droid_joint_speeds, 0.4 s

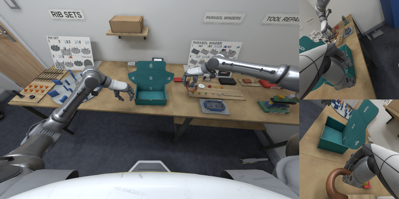R joints 64 69 -71 101 101 -44 -26, 660 -271 123, 0 0 -100, 44 90 0, 15, tips 15 31 134, 25 60 135, 7 63 136, -11 65 131. L joints 27 41 -20 125 77 -83 -23, 525 146 127, 2 -10 -99, -16 98 -11, 34, tips 14 -25 134, 25 -75 135, 6 -76 135, -11 -76 131. Torso joints 694. Base. Head 0 52. Camera 131 -1 621, 62 0 -79, 0 -100 0

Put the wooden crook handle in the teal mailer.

[0.14, -0.29, -0.11, 0.30, -0.23, -0.01, 0.18, 0.99, -0.002, 0.000, 0.000, 0.000, 0.000, 0.000, 0.000, 0.000, 0.000, 0.000, 0.000, 0.000, 0.01, 0.00, 0.01, 0.00, 0.01, -0.01, 0.01, 0.67, 0.000, 0.000, 0.000, 0.000, 0.000, 0.000, 0.000, 0.000, 0.000, 0.000, 0.000, 0.000, -0.006, 0.000, 0.000, 0.000, 0.00, 0.00]
